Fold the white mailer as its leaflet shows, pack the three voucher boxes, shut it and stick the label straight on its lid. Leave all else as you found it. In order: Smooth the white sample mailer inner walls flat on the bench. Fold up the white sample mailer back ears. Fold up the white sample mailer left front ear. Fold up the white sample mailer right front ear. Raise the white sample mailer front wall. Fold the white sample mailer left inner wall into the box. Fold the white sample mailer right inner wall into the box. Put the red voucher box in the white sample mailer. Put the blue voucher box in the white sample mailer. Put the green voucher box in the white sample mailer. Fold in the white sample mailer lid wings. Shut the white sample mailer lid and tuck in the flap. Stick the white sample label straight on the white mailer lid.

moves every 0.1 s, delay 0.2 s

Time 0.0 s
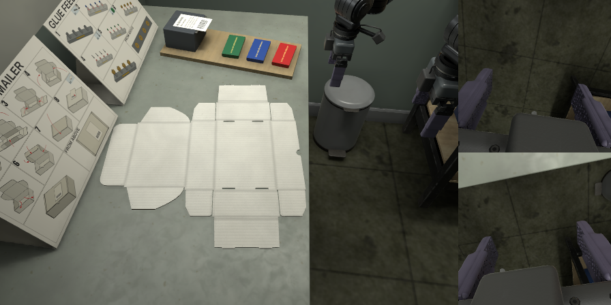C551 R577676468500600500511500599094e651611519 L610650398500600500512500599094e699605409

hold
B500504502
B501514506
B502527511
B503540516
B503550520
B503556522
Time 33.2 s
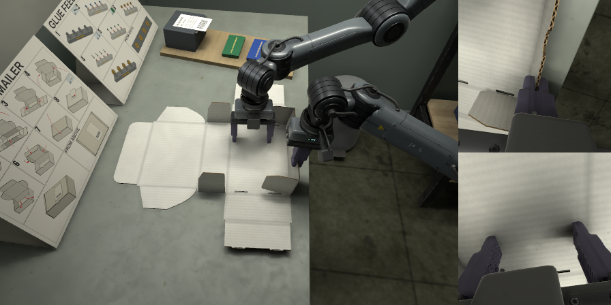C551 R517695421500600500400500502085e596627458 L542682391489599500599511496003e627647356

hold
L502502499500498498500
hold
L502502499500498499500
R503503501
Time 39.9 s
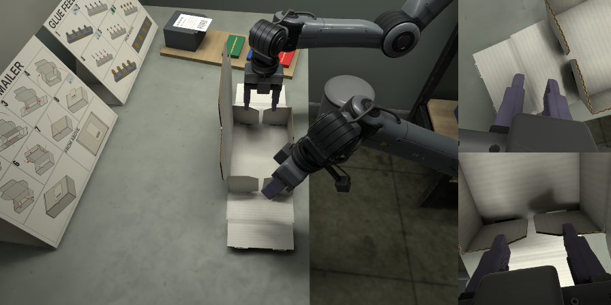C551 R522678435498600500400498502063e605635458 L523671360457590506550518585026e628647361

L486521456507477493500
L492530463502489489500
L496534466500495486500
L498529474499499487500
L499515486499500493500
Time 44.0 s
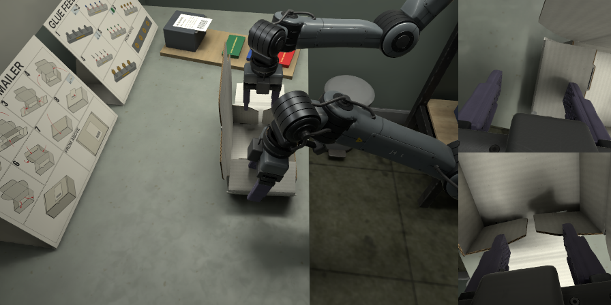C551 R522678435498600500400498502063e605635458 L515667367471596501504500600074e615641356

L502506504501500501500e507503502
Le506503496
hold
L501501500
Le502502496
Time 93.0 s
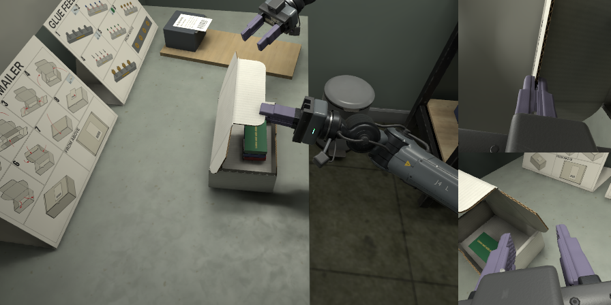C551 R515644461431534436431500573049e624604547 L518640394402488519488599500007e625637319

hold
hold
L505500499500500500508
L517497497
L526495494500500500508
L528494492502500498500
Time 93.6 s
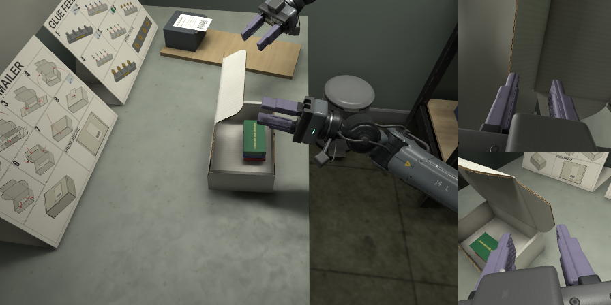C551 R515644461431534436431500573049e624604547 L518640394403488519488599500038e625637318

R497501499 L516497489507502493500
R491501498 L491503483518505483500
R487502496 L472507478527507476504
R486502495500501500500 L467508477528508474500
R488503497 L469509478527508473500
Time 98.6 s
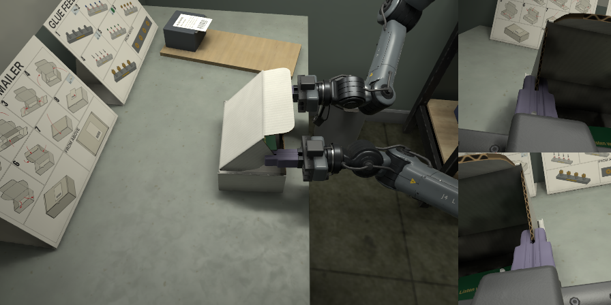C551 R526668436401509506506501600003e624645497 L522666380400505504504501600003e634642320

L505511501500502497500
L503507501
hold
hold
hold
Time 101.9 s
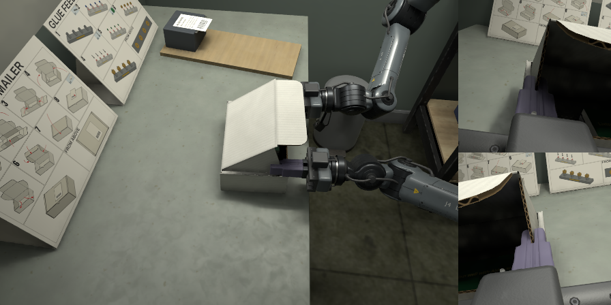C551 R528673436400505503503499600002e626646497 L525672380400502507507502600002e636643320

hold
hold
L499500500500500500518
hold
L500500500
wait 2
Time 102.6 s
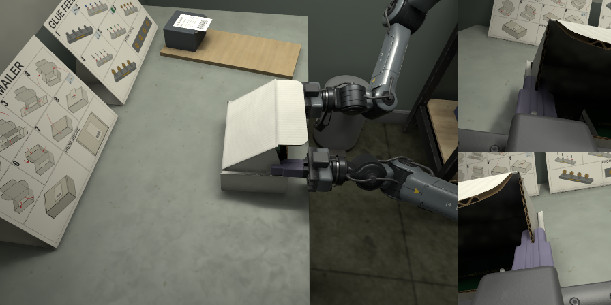C551 R528673436400505503503499600002e626646497 L525672380400502507507502600002e636643321

hold
hold
L512501500501501497500
L528501499
L533500492
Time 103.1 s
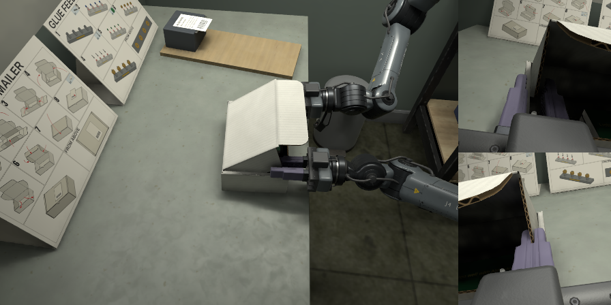C551 R528673436400505503503499600002e626646497 L526672380400503507507502600020e636643321

L527497483
L513494468499501500500e510485470
L501493456499501499496e504477463
L485488460490506495500
L472483475477514489491
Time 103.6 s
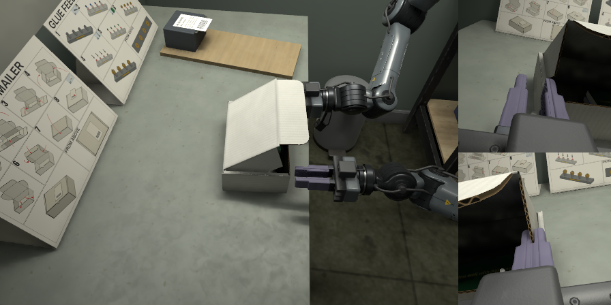C551 R528673436400505503503499600002e626646497 L539671370400505508508502600020e645639309

L466480489471518486500
L468482499470518485500
L471484503470518485497
L473484502471517486500
L474484501472517486500
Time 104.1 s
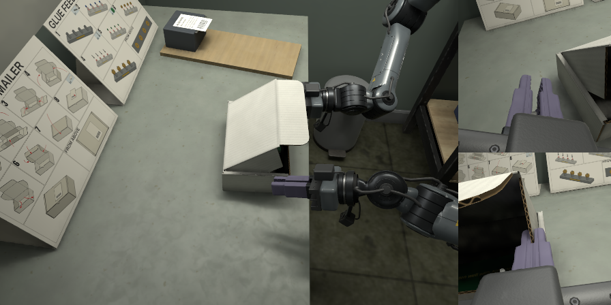C551 R528673436400504503503500600002e626646497 L523662360410536525539539584006e636617288

L473486503472517485494
L471489508470517484500e440476530
L469491513469518484500
L472502526475515487500
L476517542482510490500
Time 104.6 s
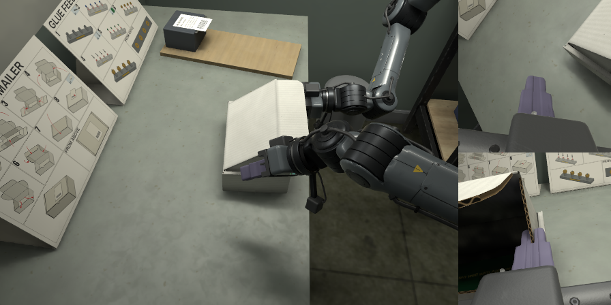C551 R528673436400504503503499600002e626646497 L505653363436575519576557531000e605599298

L480527551486508492500
L481527552488507494500
L482526549490506495500
L483525547491505495500
L491527537493504496500
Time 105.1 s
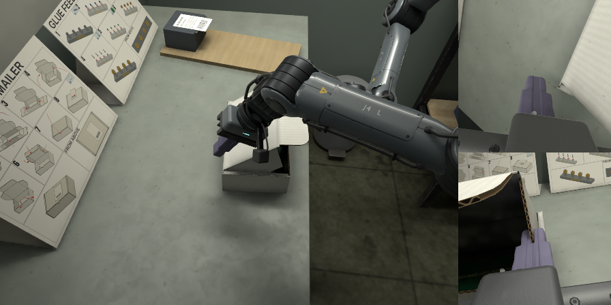C551 R528673436400505503503499600002e626646497 L493663385449586507586551505000e586596326

L501529526495503498500
L506524513497502499500
L504511505
L501502501
hold
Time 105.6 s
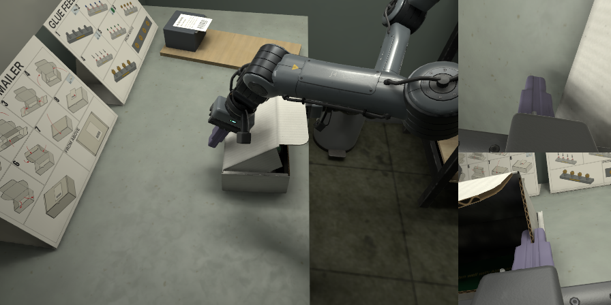C551 R528673436400505503503499600002e626646497 L490675400454589501589546495000e581596355

hold
hold
L504504499500499500500
L507508498
L509509498
R501501500499500499518 L508508498500499500500
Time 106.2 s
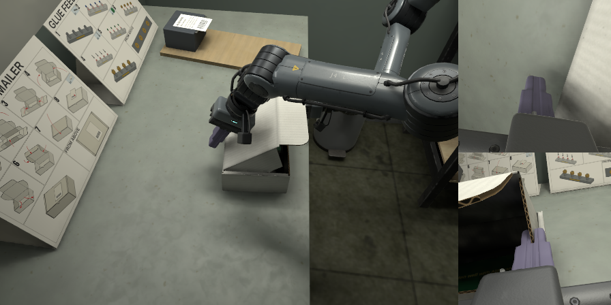C551 R528673436400505503503499600002e626646497 L491676400454589501589546496000e581597354

L505505499
hold
hold
hold
L501502500
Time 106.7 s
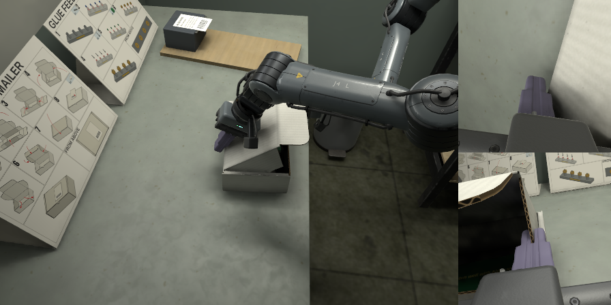C551 R528673436400504503503500600002e626646497 L494679399454589501589546497000e582599351

R503499499
R517498499e516505502
R532497498502499500500e531509503
R539496494509498499500e535509503 L503504500
R537494489518497497500e535508500 L504506500
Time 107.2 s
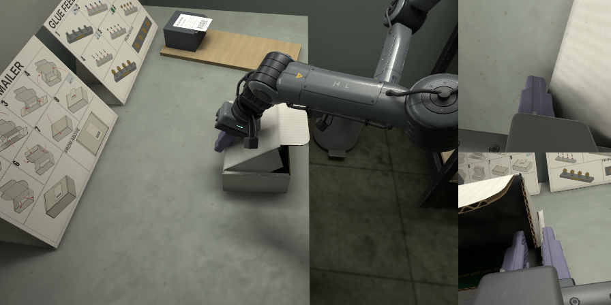C551 R531672436400505503503500600020e629647498 L494679399454589501589546497000e582600351

R533491484529495495500e534507496
R531489479539493493500e530506493
R528489476543492492500e526506486
R523488475543492492500e524506477
R513487472540493493500e517506467
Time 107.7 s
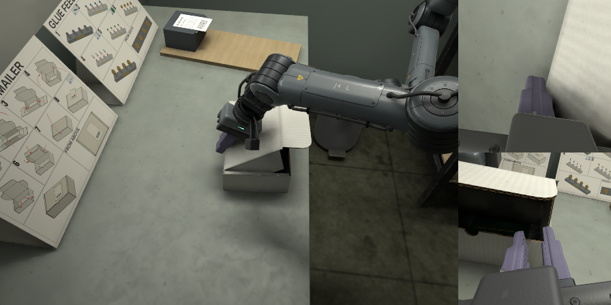C551 R551668429401512498493458590020e648651497 L495680399455589501589545497000e582600351

R501486469536494494494e511505458
R494486468532494495500e508503453
R492486468530494495500e504501451
R492486469529495494500e503497448
R493486471527495495500e497495454
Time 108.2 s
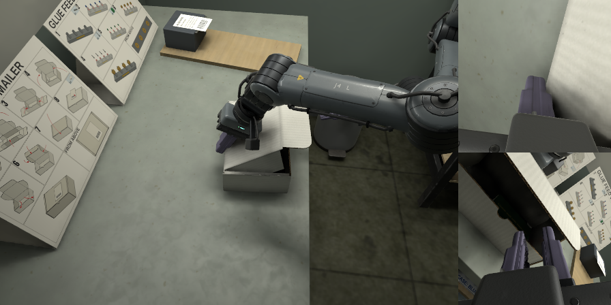C551 R556661413403525499477411538016e657654478 L495680399454589501589546497000e582600351

R496492482517497497500e495496474
R499498495506499499500
hold
hold
R493504502
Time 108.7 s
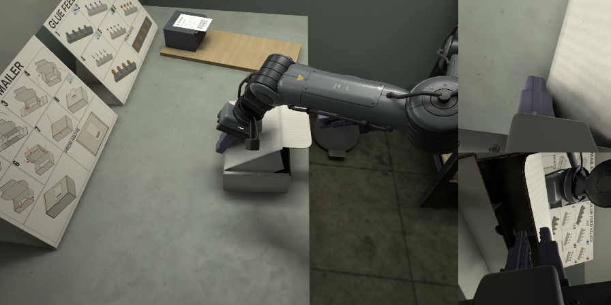C551 R553655402405531504469405501014e657652459 L495680399454589501589546497000e582600351

R486507503500499500500
R483507503 L500502501
R485506502 L500502501500499500500
R488507501
R490509501
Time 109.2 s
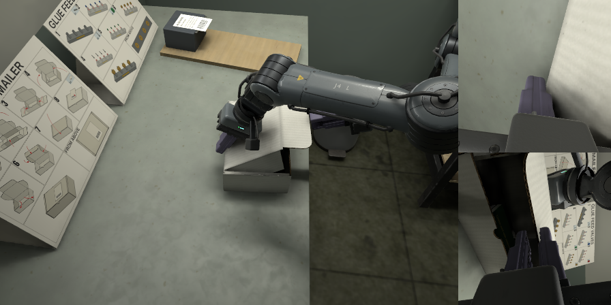C551 R547658403405531503469405501014e653652460 L495680399455589501589545497000e582600351

R492514501
R494516501 L501501501
R494516501
R492516501
R488515502
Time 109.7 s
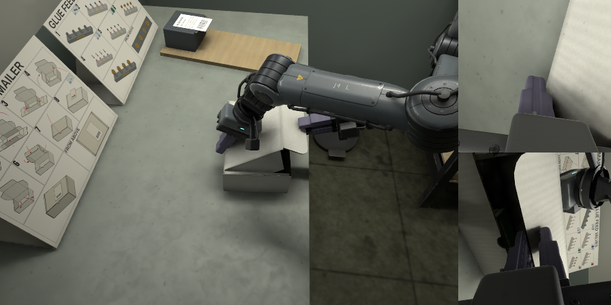C551 R543664403405530503470405501015e651652461 L495680399455589500589545497000e582600351

R485513502
R484511501500500499506
R484509501
R489505501
hold
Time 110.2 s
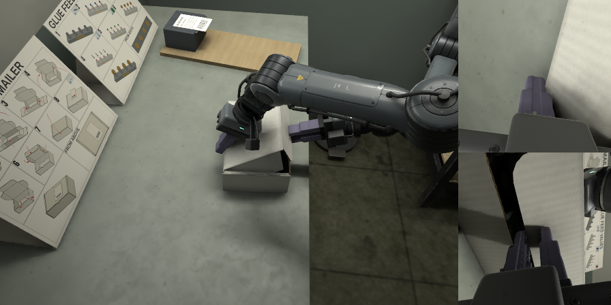C551 R537671403405530503470405501014e647652461 L495680399454589500589546497000e582600351

hold
hold
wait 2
R500502500500500505500 L501501501500500505500
R500503500501500510500 L500500501500500509500
R501502500501500511500 L501501500500500510500
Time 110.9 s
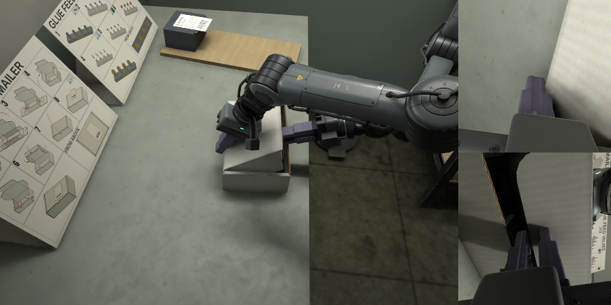C551 R535672403404527503473404501013e646652461 L494680399451587500587549497000e583601350

R502500499500500511500 L501501500500501511500e503504480
R504499499500500511500 L502502500501501511500
R506499499501500510500 L502503500501500512500
R506499499500500507500 L501502500500500512500
R506499500 L501501500500501511500
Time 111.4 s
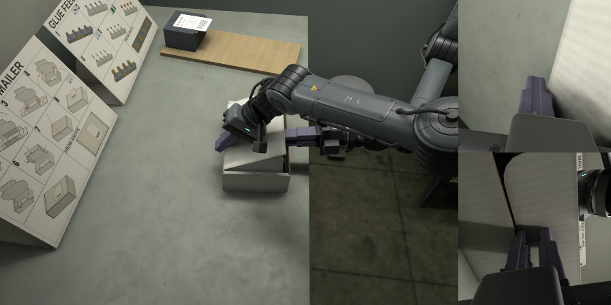C551 R536673403401510503490400500014e646652461 L494679400438579501579562498000e584602342

R510498500 L501499500501501513500
R516497501 L500498499501500516500
R521492507 L501497499500500518500
R522488517 L501496500500501520500
R517483532 L502496500501501521500
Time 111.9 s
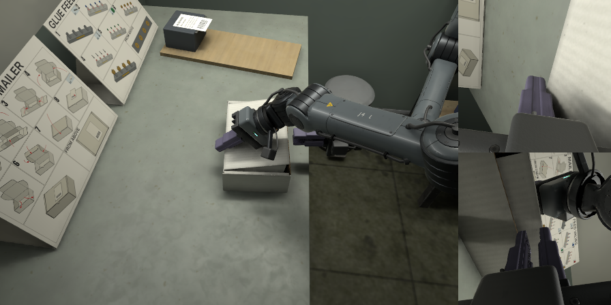C551 R542672404400505503495400501014e649652462 L494678400421562501562579498000e586604335

R510479542 L503497500501501520500
R504479543e504499545 L501498500500501513500
R499480541e500497541
R497480539 L500504499500500503500
R497482536
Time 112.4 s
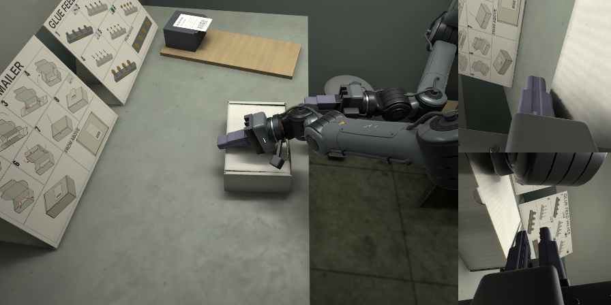C551 R548661423400506503494400501014e655654482 L494675400407538502538593498000e585602336

R499490522 L500504499
R500497507
hold
hold
L505487498501499501500
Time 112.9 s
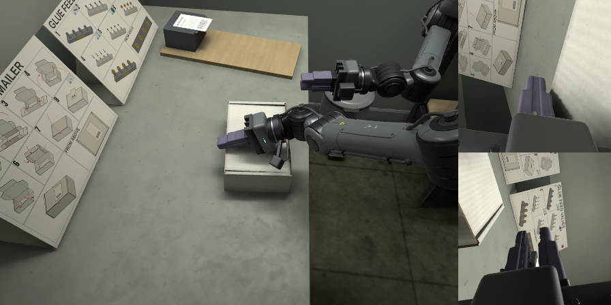C551 R547655435400505503495400501014e656652495 L494675400407537502537593498000e585602336

R499500503 L510473497503499499500e498484481
R492500517500501500500 L510473496507498496500
R483500535501502500500 L508484495511497492500
R478501548501503500500 L509492495514496489500
R476501554500504500504 L510495494515496488500
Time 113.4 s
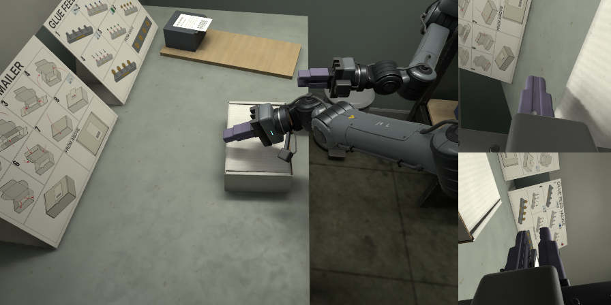C551 R544655440400505504495400500014e655651497 L499666398410542503543590507000e585598329

R474501555499504500500 L511497492516496487500
R474501556500504499500e489486532 L511498492517495486500
R474500556500504499500e489485530 L511498492518495485500
R474500557500504500500e490485526 L512498492518495484500
R474501556500504500500e490485523 L512498491518495484500e510505488
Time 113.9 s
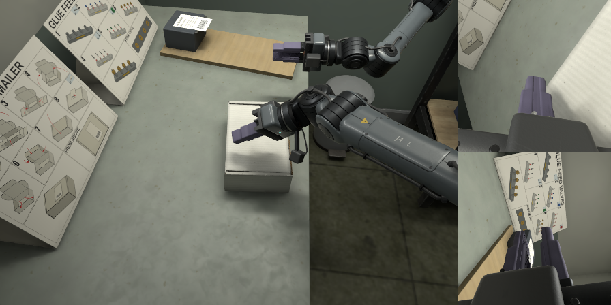C551 R529656470401506511494400500018e650645514 L505664394422561512561570537000e594605316

R474501556500505499506e490485521 L512498492518495485500e508502489
R474501556500505499500 L512498493518495485500
R474501556500504500500 L513498494518496484500
R475501555500504500500 L512497493518496484500
R475500555500504499500 L512496493518495485500
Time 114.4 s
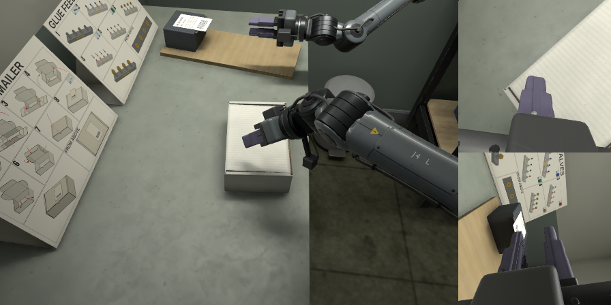C551 R512656505402506520494400501024e643635528 L513662390442574532572528564000e601609308

R474501556500504499500 L512496493518495485500
R476501552500504500500 L512496494517496486500
R486500531 L507498496510498491500
R497500509
R501501500
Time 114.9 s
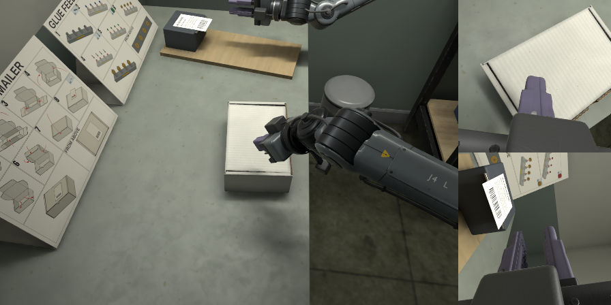C551 R499656531404506527494400502024e637631531 L518660387456574551568491572000e606610304

L500500500500500500500
hold
hold
R500500499
R499500498
hold
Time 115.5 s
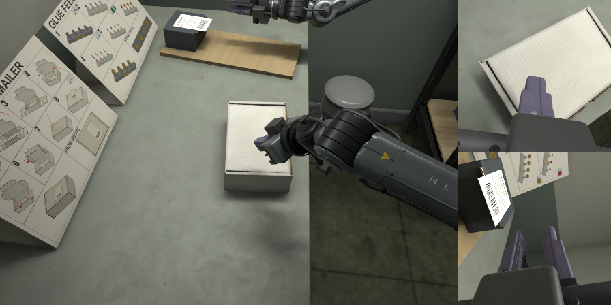C551 R499657532404506527494400502024e636630532 L518660387457574552568489572000e606610304

hold
hold
R491514496
R482528492
R478532489
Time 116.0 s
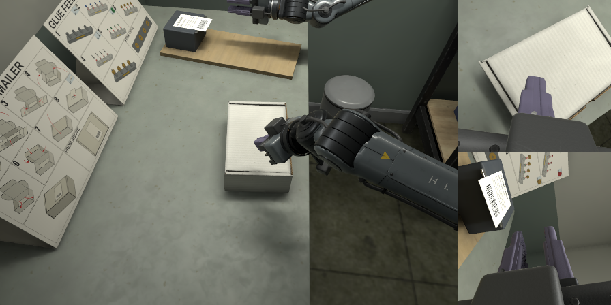C551 R499657531404506527494400502024e636630531 L518660387457574552568489572000e606610304

R478531490
R479523495
R478514500
R478507504
R481502505
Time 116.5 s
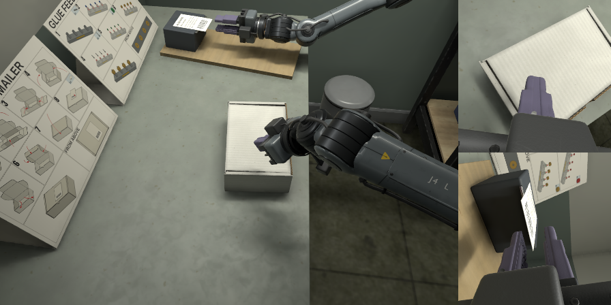C551 R488672527404506527494400502024e623636516 L519660387457574552568489572000e606610304

R489500504
hold
hold
R500500500500501499476
hold
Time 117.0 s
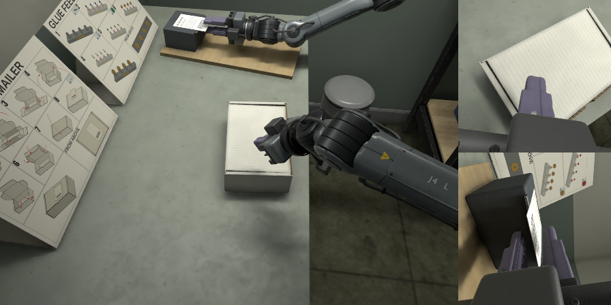C551 R480674528404506527494400502024e614634510 L518660387457574552568489572000e606610304

R500500500500500500500
hold
hold
hold
hold
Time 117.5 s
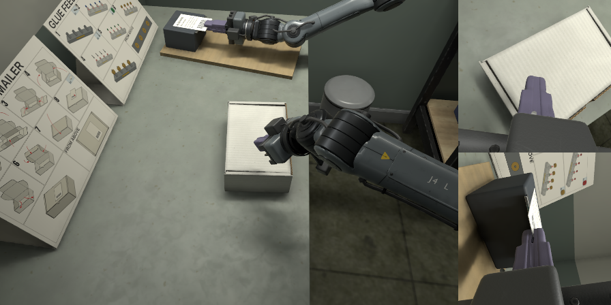C551 R480673528404506527494400502000e614634510 L518660387457574552568489572000e606610304

hold
R507490498
R514478496
R520474493
R518474490
R517478474500498500500
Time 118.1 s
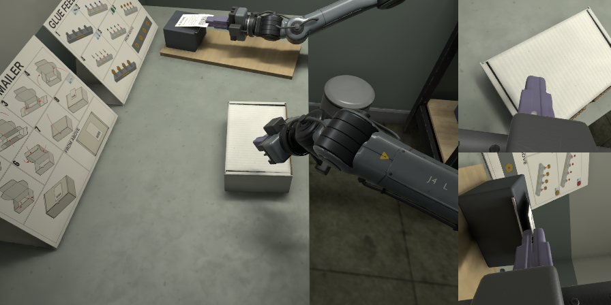C551 R483668527404507527493400502000e619635515 L518660387457574552568489572000e606610304

R519484456500497499500e516503507
R521492443499497499500e512507498
R520497438499496499500
R519498436500496499500
R519497436500496499500
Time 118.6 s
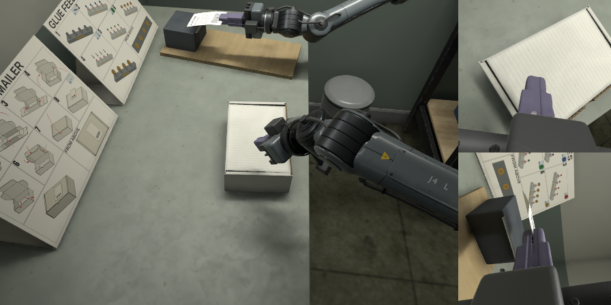C551 R494658509403509524492400502000e629636522 L519660387457574552568489572000e606610304

R519498436500496499500
R520500437500496499500
R519501439499496499500
R518502441499496499500
R518503442500496499500
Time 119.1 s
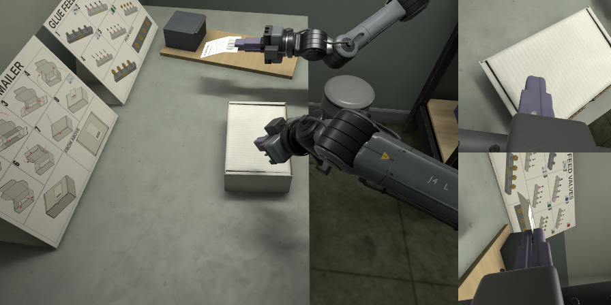C551 R506657474402511516489401501000e632643510 L518660387457574552568489572000e606610304

R519505442500496498500
R519507444500497498500e500507467
R518507444500497499500
R517506444500496499500
R518507444500496499500
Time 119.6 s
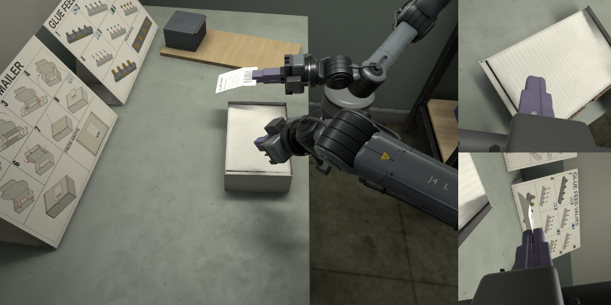C551 R517660441401515509485401501000e634649492 L519660387457574552568489572000e606610304

R519507444500497498500
R517506447500497498500
R510503467
R503501490
hold
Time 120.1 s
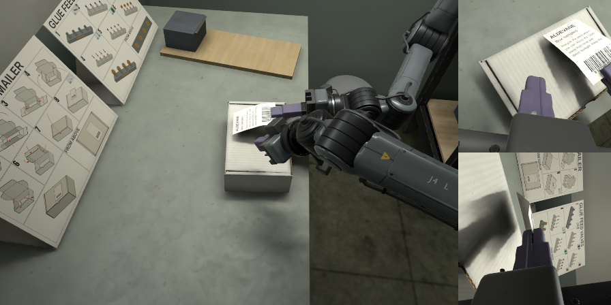C551 R529663408401517502483401500000e636651469 L519660386457574552568489572000e606610304

hold
hold
hold
R500500501
R500501502
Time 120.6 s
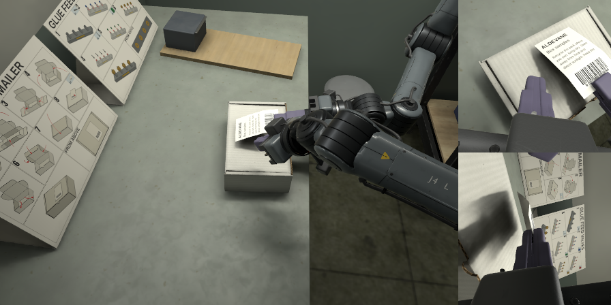C551 R529663408402517502483401500000e636651469 L518660387457574552568489572000e606610304

hold
hold
hold
R500507500500500499500 L486504512
R501515500500500498500 L473508524500499500500
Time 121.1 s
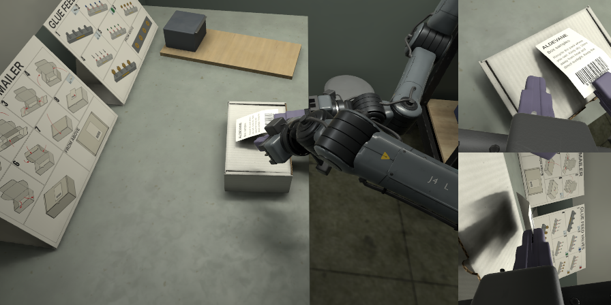C551 R529664408402517502483401500000e636651469 L518660387457574552568489572000e606610304

R500516501500500498500 L475509529
R501513500499499498500 L486510527
R503512499499499498500 L494510525
R503511500500500498500 L497510525
R501506500 L499512523
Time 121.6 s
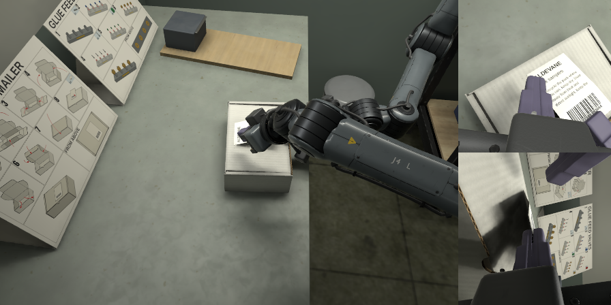C551 R529670408402520502480402500000e637651469 L509664398457574551568489573000e598611316

L500514520e496504515
L501516517e496503513
L500514513
L500513507
L500512502
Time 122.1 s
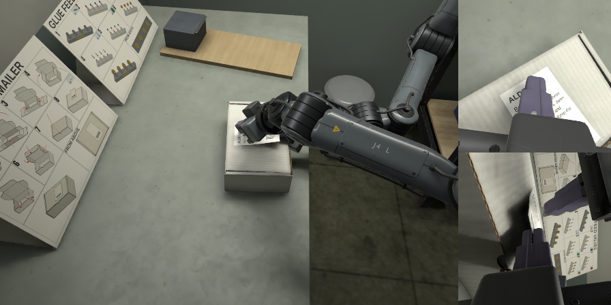C551 R530673408402522502478402500000e638651469 L508672410457574551568489573000e595614326

L500507500
hold
hold
R501500500500500500512
hold
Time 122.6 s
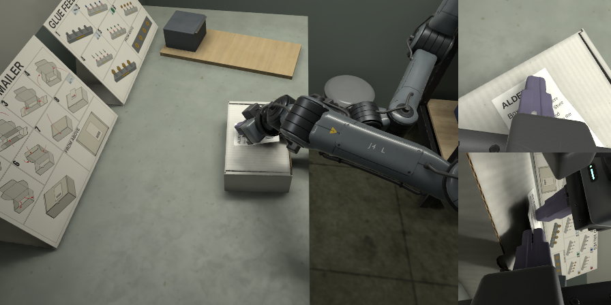C551 R530673408402522502478402500000e638651469 L508675412457574552568489573000e595615328

hold
hold
hold
hold
R507499500
R517497499e506502505
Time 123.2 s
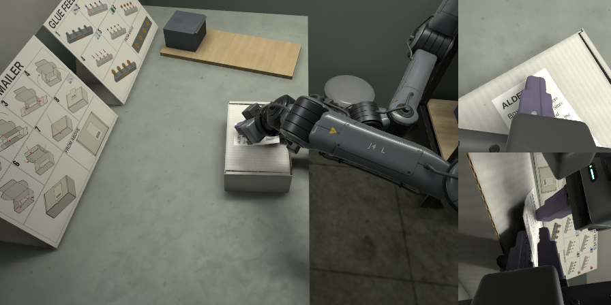C551 R530673408402522502478402500012e638651469 L508675412456574552568489573000e595615328

R523497502500500499500
R522499508
R520502513500500498500
R516506517500500497500
R508511514
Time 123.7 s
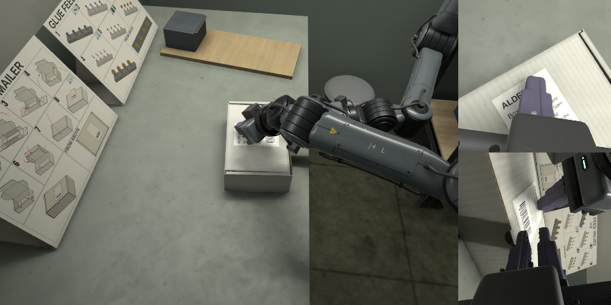C551 R539672410403523502477403500012e642653472 L507675412456574552568489573000e595615328

R498515507
R495513502 L507507499
L516507499
R501501500500500499500 L524508499
L528508499
